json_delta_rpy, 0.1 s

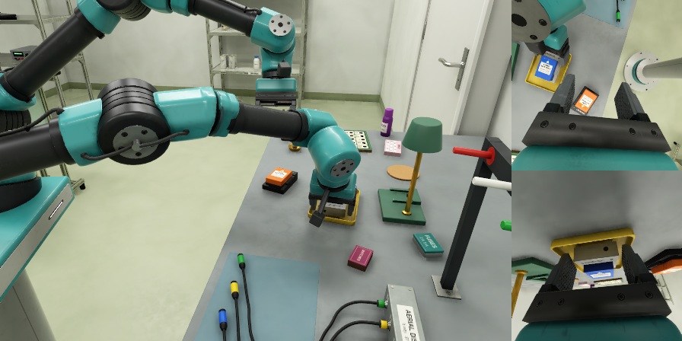R 859 15 34, 16 40 -90, -93 36 0, 75. L 731 109 208, -7 -57 -82, -99 13 0, 66. Camera 642 -685 513, 4 88 -48, 100 -6 -2

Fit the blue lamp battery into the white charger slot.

{"right": {"position": {"x": -1.1, "y": -1.7, "z": 17.8}}}
